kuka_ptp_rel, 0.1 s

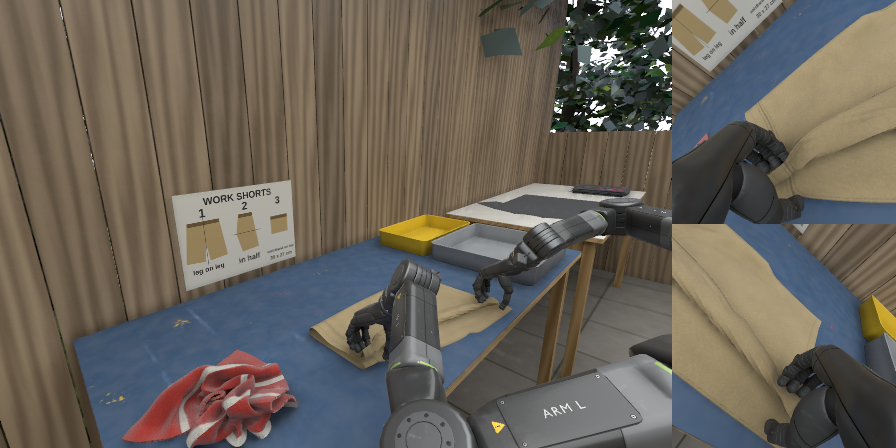R joints 94 56 -94 129 -133 77 -101, 458 -186 28, -2 0 -100, 100 0 -2, 40, tips 15 19 124, 21 74 125, 4 74 125, -13 75 122, -28 77 109. L joints 69 46 -59 109 43 -82 54, 553 201 27, -1 0 -100, -100 0 1, 41, tips 15 -19 124, 21 -74 125, 4 -75 125, -13 -75 122, -27 -77 109. Torso joints 196. Base. Camera 136 697 491, 71 -66 -26, -68 -73 -3

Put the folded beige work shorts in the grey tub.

R: PTP_REL {A1 0.12, A2 0.32, A3 0.15, A4 0.63, A5 0.81, A6 0.47, A7 0.14}
R: GRIP(40.1)
L: PTP_REL {A1 0.15, A2 0.21, A3 -0.06, A4 0.46, A5 0.76, A6 -0.64, A7 0.19}
